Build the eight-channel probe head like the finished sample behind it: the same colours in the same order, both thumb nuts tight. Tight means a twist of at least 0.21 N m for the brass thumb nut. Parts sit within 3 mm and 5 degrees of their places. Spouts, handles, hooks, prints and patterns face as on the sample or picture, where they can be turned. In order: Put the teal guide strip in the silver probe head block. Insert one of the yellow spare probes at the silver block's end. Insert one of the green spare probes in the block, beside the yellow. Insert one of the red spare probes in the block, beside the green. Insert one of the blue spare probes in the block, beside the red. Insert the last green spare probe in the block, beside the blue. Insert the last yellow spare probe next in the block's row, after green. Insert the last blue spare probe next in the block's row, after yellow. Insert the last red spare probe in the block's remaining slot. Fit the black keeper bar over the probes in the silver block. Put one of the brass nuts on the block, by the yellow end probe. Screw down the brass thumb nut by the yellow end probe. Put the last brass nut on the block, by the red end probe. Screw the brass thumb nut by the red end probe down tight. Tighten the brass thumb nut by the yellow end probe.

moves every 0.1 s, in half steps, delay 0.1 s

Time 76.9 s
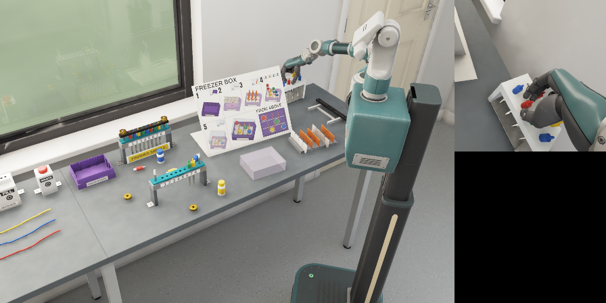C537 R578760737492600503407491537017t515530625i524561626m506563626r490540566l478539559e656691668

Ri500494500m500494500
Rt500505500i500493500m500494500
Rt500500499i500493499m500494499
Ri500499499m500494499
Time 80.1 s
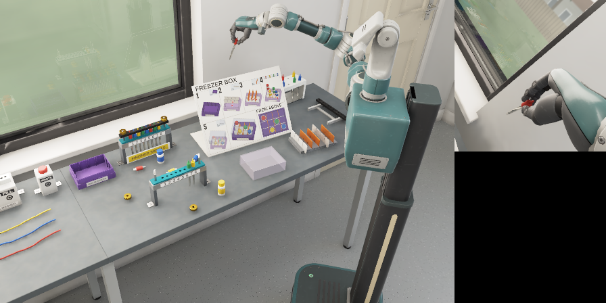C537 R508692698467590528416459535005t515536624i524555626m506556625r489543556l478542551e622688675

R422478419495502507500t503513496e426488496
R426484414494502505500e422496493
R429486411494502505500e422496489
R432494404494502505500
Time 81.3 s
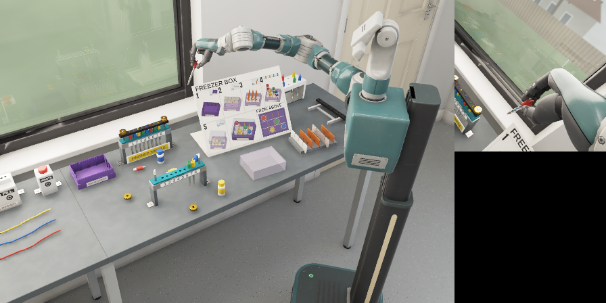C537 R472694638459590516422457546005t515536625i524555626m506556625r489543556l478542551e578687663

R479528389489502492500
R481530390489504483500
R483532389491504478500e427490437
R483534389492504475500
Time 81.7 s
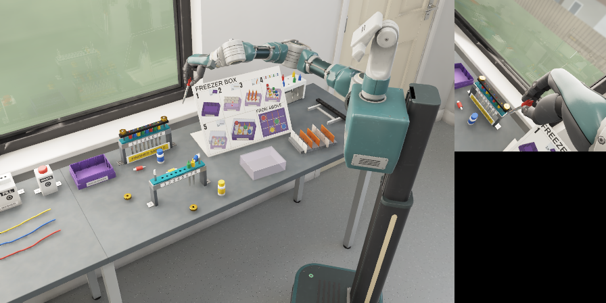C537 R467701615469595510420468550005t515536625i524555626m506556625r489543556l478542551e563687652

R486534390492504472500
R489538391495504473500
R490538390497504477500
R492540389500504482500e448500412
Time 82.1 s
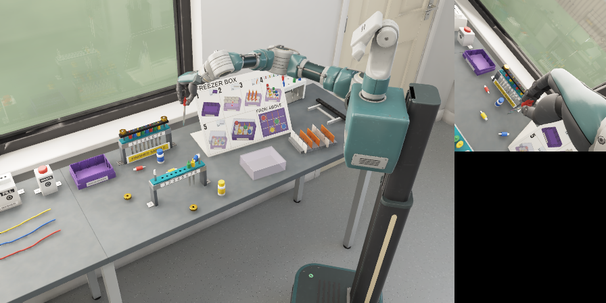C537 R465709593487599506417486554005t515536625i524555626m506556625r489543556l478542551e549686634

R496542392501502488500
R498546400500502496500
R499548424
R500544457
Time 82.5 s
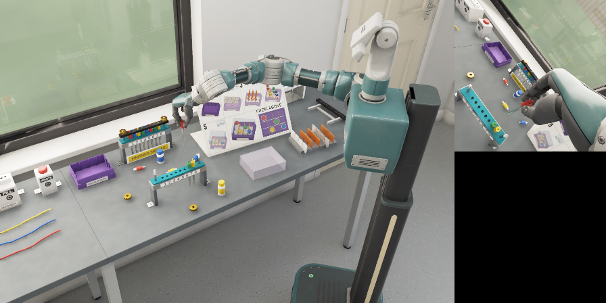C537 R464718573493600506417490555005t515536625i524555626m506556625r489543556l478542551e542689619

R502530481
R503514494
hold
hold
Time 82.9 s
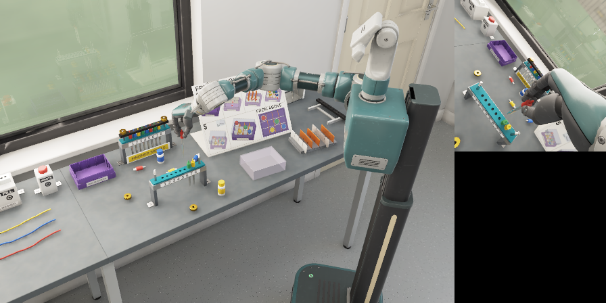C537 R464723571492599506417490555005t515536625i524555626m506556625r489543556l478542551e541691618

R501500497
Rt503515495i499494498m500495498l501499501
hold
hold
Ri498493497l501499501
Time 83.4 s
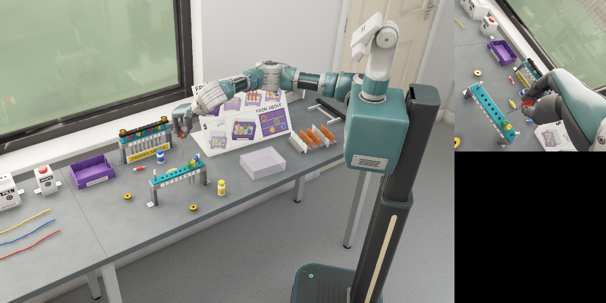C537 R464723571492600506417490555005t516536624i525555626m507556625r489543556l478541551e541692618

Rt502514495
Rl501499501
hold
hold
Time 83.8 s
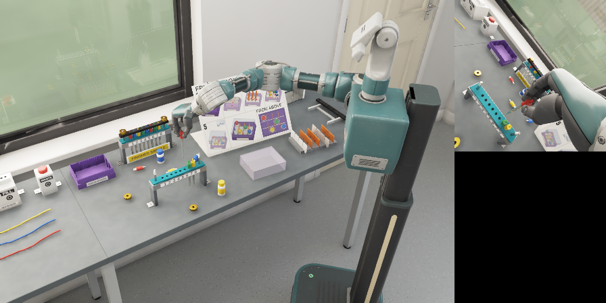C537 R464723571492600506417490555005t516537624i524556626m507556625r489543556l479540552e541692618

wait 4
R504500498
hold
hold
R504498498
hold
R502500499
R502514499
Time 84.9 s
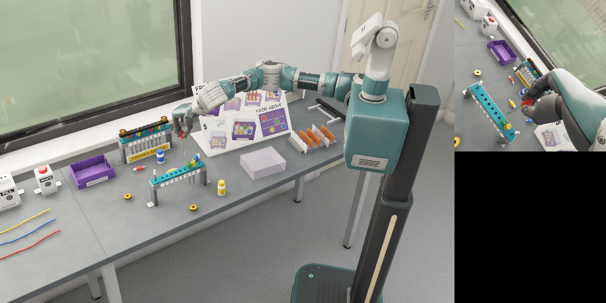C537 R464723571492600506417490555005t516537624i524556626m507556625r489543556l479540552e541692619

R504532498
R505550497e501522502
R504556498e505528504
R504550498e505526504
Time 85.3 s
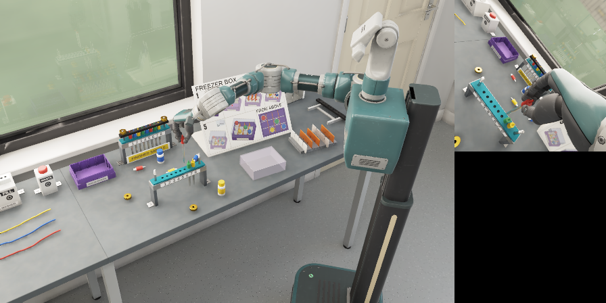C537 R465732571492600506417490555005t516537624i524556626m507556625r489543556l479540552e542696619

R503540496e504522503
R503542496e502522499
R503550496e504528498
R501560497e504528498
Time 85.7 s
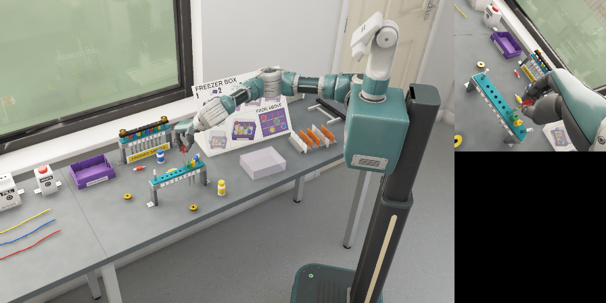C537 R465740571492599506417490555005t516537624i524556626m507556625r489543556l479540552e542699620

R501566497
R503568496
R503562496
R503546496498500501500
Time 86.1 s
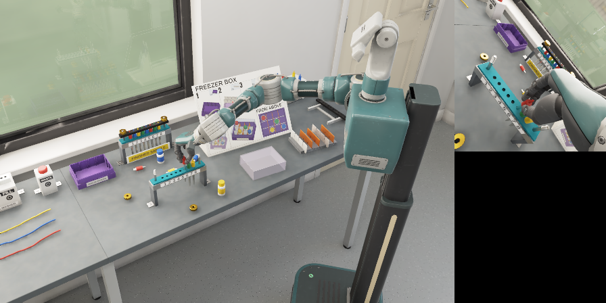C537 R465755571492599507417490555005t516537624i524556626m507557625r489543556l479540552e543708619

R503528496
R503512496
R503504496
hold
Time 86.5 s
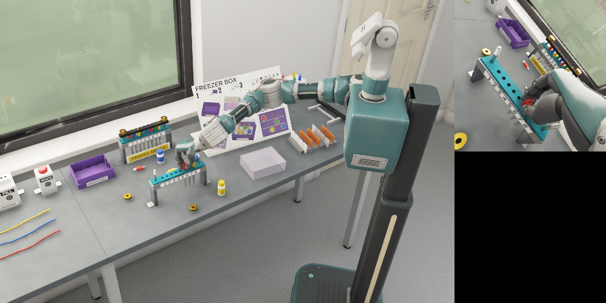C537 R465759571492599506417490555005t516537624i524556626m507557626r489543556l479540552e544710619

hold
Rt501507498i499496499m500497499l500499501
R503498496t500499500i500499500m500499500l500500501
Ri500501500m500501500l500501500
Rt500498500i500501500m500502500l500501500
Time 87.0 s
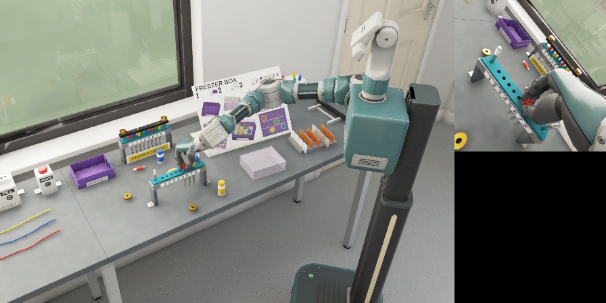C537 R465759571492599506417490555007t516535624i525558627m507558626r489543556l478540553e544710619

Rt500498500i499502500m500502500
Rt500497500i499502500m500503500
Rt500492500i499510499m500508499r500498503l501499502
Ri500511498m500509499r500499503l501498503
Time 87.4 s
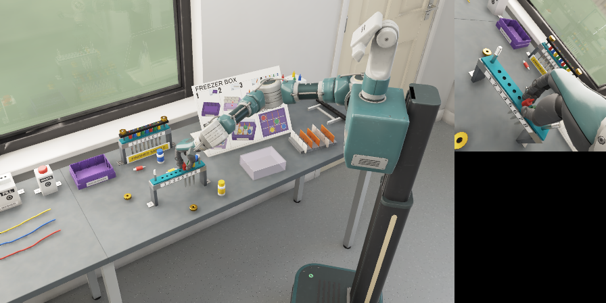C537 R465759571492600506417490555015t516532624i524562626m507562626r489543556l478540553e544710619

Ri500508498r500498506l501499502
Rt499498500i500501500m500501500r500499504l501500502
Rl501500502
Rr500500502
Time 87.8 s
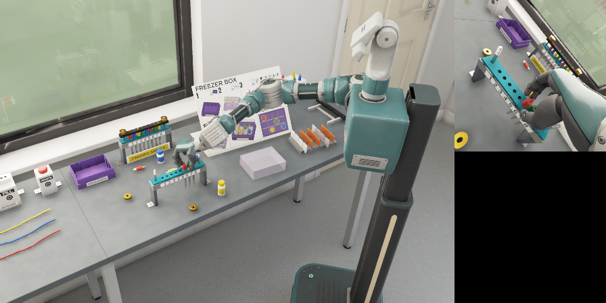C537 R465759571492600506417490555026t515527624i524568626m507568625r490541562l479539556e544710619

R502488499r500500502l500500502
R501474497i500499500r500500502
R501446497r500500502l500500502
R502416499e490452503
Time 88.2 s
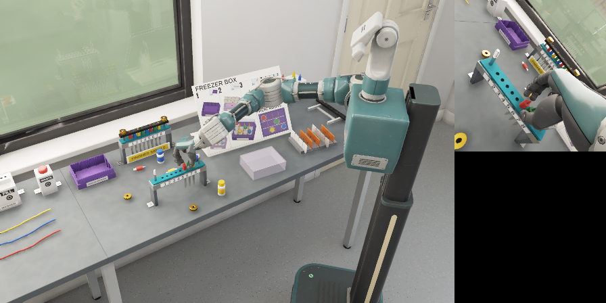C537 R465754571492600506417490555025t515527624i524567626m507567625r490541564l478539558e543708619

R503396510
R502390526r500499501l501500501
R502398546
R501408567501500502500
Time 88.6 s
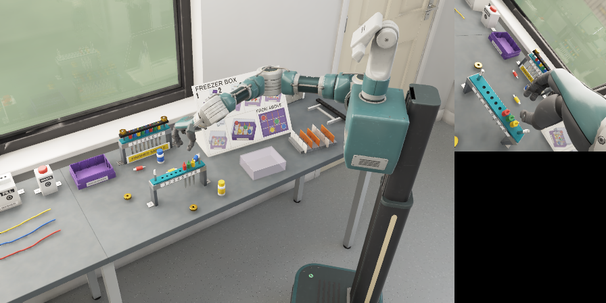C537 R465732576492600506417490555025t515527624i524567626m507567625r490540566l479539559e544697624

R503422584502500504500e529464560
R506434594502498508500e536468569
R508444597501498515500
R510452601502498521500
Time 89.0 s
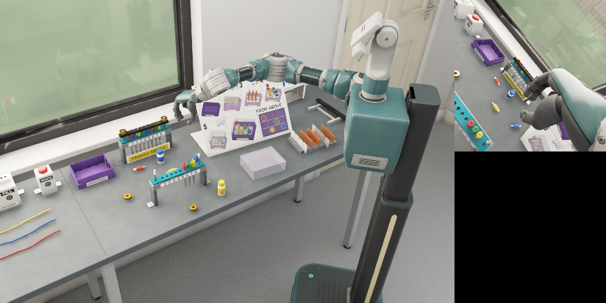C537 R465718595486599506417485554025t515527624i524567626m507567625r490540566l479539560e551691638

R511454604505498527500
R514460605508498528500e570500579
R516464604509498527500
R516464604510498524500
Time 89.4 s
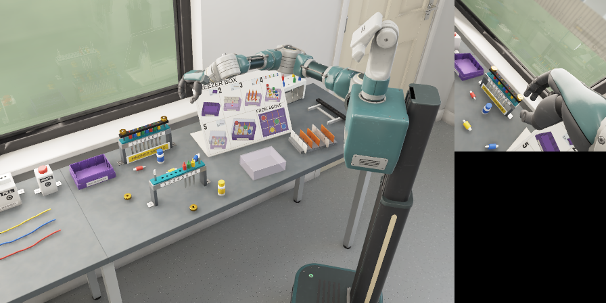C537 R467709618467594510421467552025t515527624i524567626m507567625r490540566l479539560e565690654

R519468605512498519500
R523470605510500511500e571498549
R528472605509500504500e567490542
R530472606509500500500e564490537
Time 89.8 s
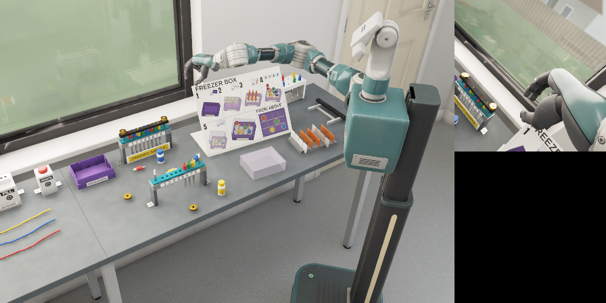C537 R471703641459590516424456549025t515527624i524567626m507567625r490540566l479539560e579690664

R535478606510500497500
R541482605507500496500
R548488601507500496500
R556490599507498496500
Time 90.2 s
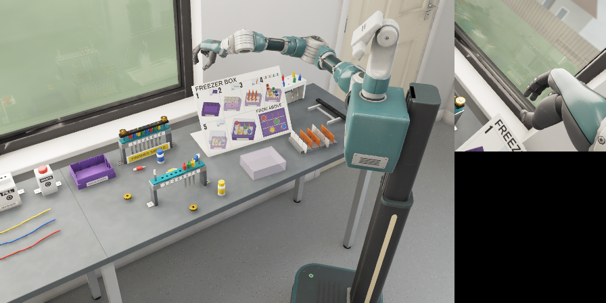C537 R479699664461590521423455546025t515527624i524567626m507567625r490540566l479539560e593689670

R561496597508498494500
R566502592506500495500
R572508587507500496500
R578514581507500496500
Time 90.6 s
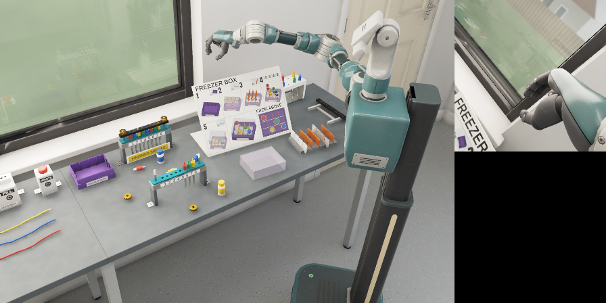C537 R493700684464590525421456543025t515527624i524567626m507567625r490540566l479539560e609690674

R583518577506500495500
R584522571505498493500
R587526568505498493500
R591528563503500492500
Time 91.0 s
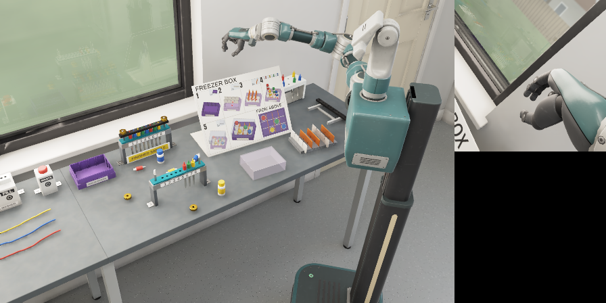C537 R510705700467590529419458540025t515527624i524567626m507567625r490540566l479539560e627689675

R592530560498500488500
R593532558491498482500
R592536556485498481500e552498491
R593538553482500478500e543502491
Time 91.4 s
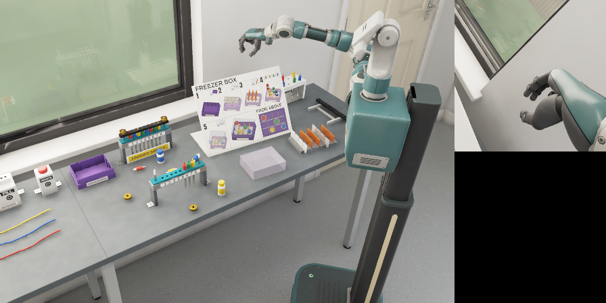C537 R530712712477594524415469542025t515527624i524567626m507567625r490540566l479539560e641688672

R594538550480500479500e538502491
R595538548479498482500e535498489
R596546547480498488500e536500491
R595554543484498490500
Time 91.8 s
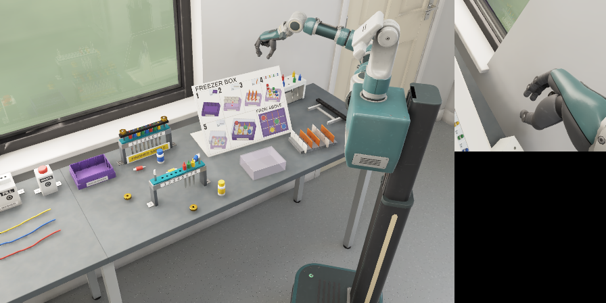C537 R549721722489599509411486544025t515527624i524567626m507567625r490540566l479539560e649688670

R587562538490498494500
R582572532495498496500
R570582527
R553590520499500498500
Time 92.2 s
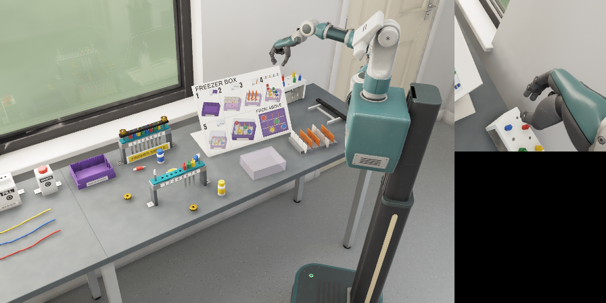C537 R567736730492600504410491543025t515527624i524567626m507567625r490540566l479539560e657688667

R533584512
R516564505
R506538499
hold
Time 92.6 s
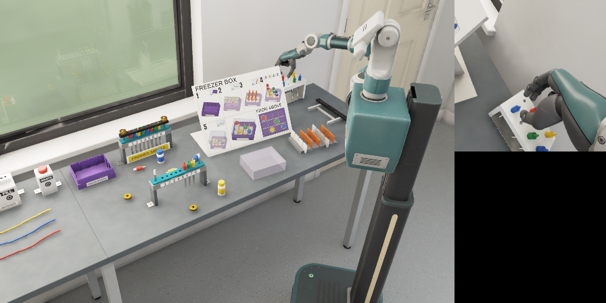C537 R571750732492600504410491543025t515527624i524567626m507567625r490540566l479539560e658688667

R500502496
hold
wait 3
R498496496
R497496495
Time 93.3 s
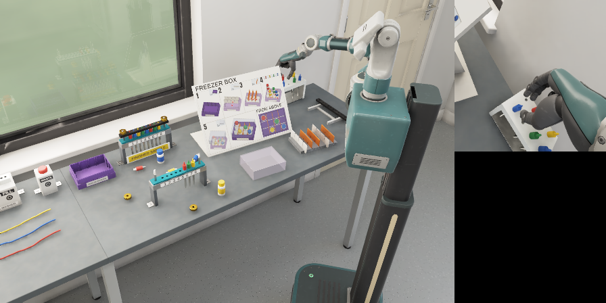C537 R571750732492600504410491543025t515527624i524567626m507567625r490540566l479539560e657688667

hold
hold
hold
R502510499
R502520499
